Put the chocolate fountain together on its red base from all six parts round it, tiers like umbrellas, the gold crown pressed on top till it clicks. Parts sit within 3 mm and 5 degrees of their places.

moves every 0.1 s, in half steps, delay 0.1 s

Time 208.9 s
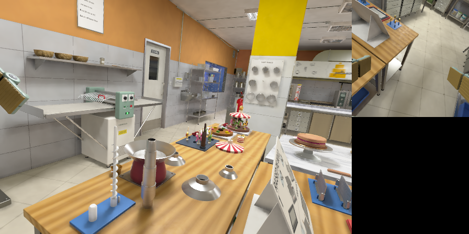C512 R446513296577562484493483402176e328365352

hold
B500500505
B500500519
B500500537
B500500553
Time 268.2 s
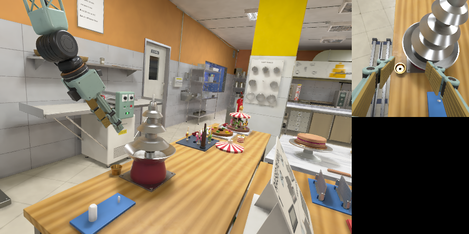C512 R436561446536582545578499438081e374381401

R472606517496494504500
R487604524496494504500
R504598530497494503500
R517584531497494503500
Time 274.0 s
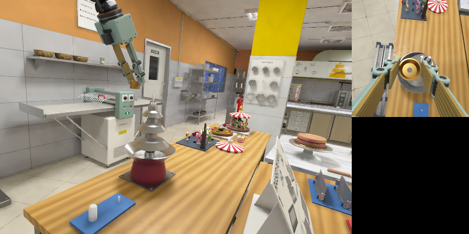C512 R463505461530585543582500443052e346368396

R582518512
R556536509
R532542505503500494500
R513538502501500496500
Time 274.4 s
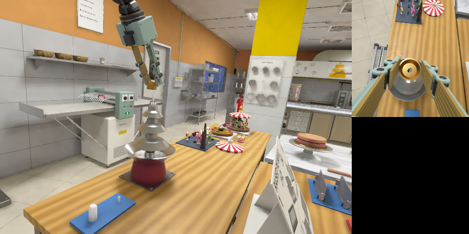C512 R478508464529585544583501444052e359373398

R503528500
R499514501
R499506501
hold
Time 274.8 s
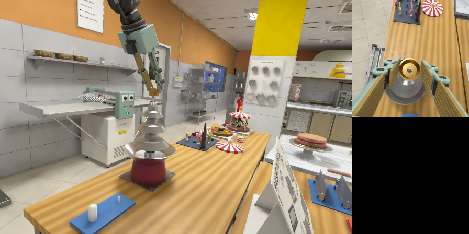C512 R479513464531584544583500444052e360374399

hold
R499510501
R497518500
R500524500
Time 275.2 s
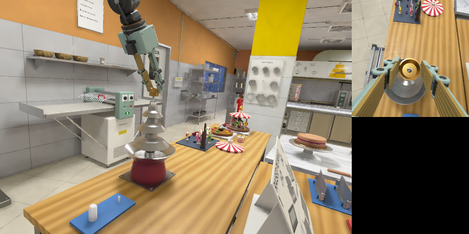C512 R479514464530584544583500444052e361374399

R500522500
R500522500
R500520500
R500518500
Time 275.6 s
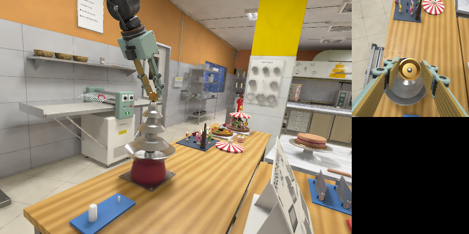C512 R479519464530584544583500444052e364375400

R500518500
R500518500
R500516500
R500510500
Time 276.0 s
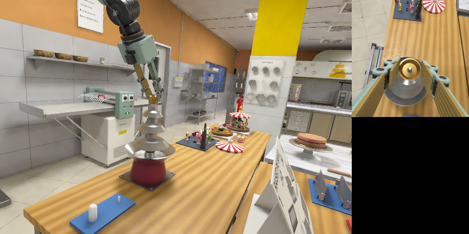C512 R479523464530584544583500444052e366377401

hold
hold
R500502500
R500502500500500500510
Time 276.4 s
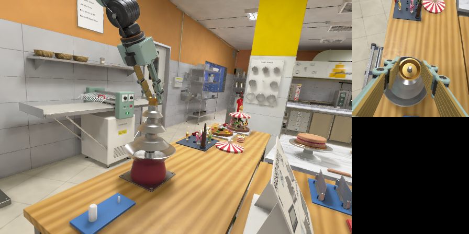C512 R479523464530584544583500444052e366377401

hold
R500502500
hold
hold
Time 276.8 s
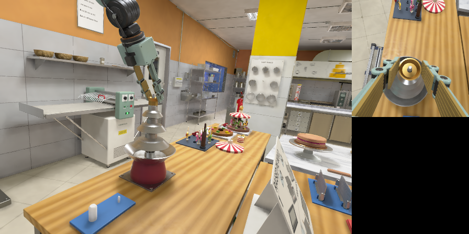C512 R479524464530584544583500444062e366377401

hold
R500496500
R501476501
R503458503
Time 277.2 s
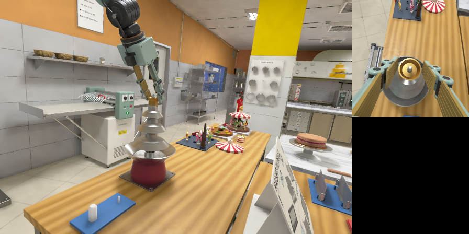C512 R479522464530584545583500444062e365376400

R503466503
R501488501
hold
R500500500500500500476
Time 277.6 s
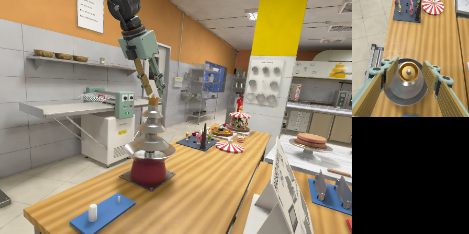C512 R479518464530584544583500444062e363375400

hold
hold
hold
hold
